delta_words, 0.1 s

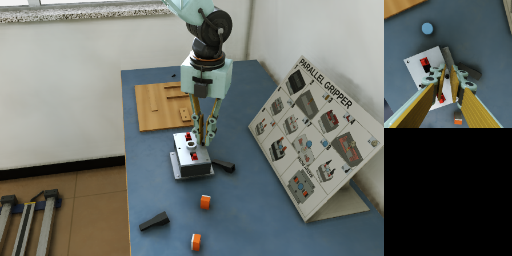R 42 612 770, 0 100 0, 95 0 -31, 13. Camera 710, 1 60 80, 100 -1 0

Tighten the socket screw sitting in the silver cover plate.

R left 4 ccw 19
